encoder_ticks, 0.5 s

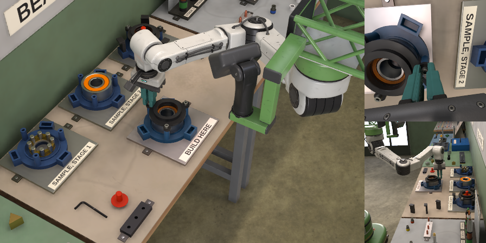R joints 47 75 -87 114 77 -98 148, 831 14 78, 0 -1 -100, 99 12 0, 12. Torso joints 405. Base. Camera 91 1066 1364, 35 -59 -73, -86 -51 0
2586,2905,1054,3342,2927,927,3733,12,405,0,0,2048

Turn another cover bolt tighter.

2587,2893,1063,3344,2919,918,3913,5,406,0,0,2048
